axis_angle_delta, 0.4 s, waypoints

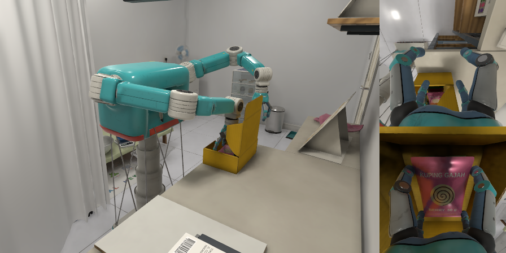R 418 80 849, 0 0 -100, -72 70 0, 126, tips 0 -70 124, 69 0 124, 0 69 123, -69 0 123. L 454 356 950, 2 0 -100, 71 71 2, 89, tips 0 51 123, 51 0 123, 0 -51 123, -51 0 123. Base. Camera 803 -855 1327, -51 79 -34, 84 55 2

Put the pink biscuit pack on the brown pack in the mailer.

right position: 0.0 0.0 -0.5; rotation: 0.51 -0.83 0.24 0.1; gripper: 11.2; thumb: 0.0 0.5 0.2; index: -0.6 -0.2 0.2; middle: -0.2 -0.8 0.2; ring: 1.2 -0.2 0.3
left position: 0.0 0.0 0.0; gripper: 8.9; index: 0.0 0.0 0.0; middle: 0.0 0.0 0.0; ring: 0.0 0.0 0.0
base: 0.0 0.0 0.0
